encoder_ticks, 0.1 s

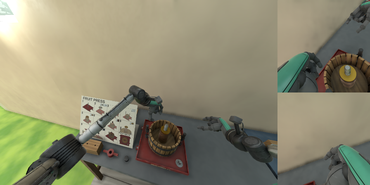R joints 21 105 -68 125 148 32 11, 402 -397 221, 59 48 -65, 64 -77 1, 47, tips 15 4 124, 15 89 125, 6 43 74, -10 40 66, -21 39 60. L joints 47 5 -50 86 50 -77 14, 441 -134 243, -27 -14 -95, -67 74 8, 38, tips 15 -10 114, 15 -84 115, 6 -44 74, -10 -40 66, -21 -39 60. Torso joints 399. Base. Camera 93 -6 675, 81 -5 -58, -6 -100 0
2289,3243,1279,3476,3729,2411,2168,47,15,4,124,15,89,125,6,43,74,-10,40,66,-21,39,60,2579,2109,1474,3030,2614,1173,2207,38,15,-10,114,15,-84,115,6,-44,74,-10,-40,66,-21,-39,60,399,0,0,2048

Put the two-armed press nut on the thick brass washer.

2289,3243,1279,3476,3730,2411,2168,48,15,4,124,15,89,125,6,43,74,-10,40,66,-21,39,60,2579,2108,1474,3030,2614,1173,2207,44,15,-5,119,16,-90,121,6,-44,85,-10,-40,65,-21,-39,60,399,0,0,2048
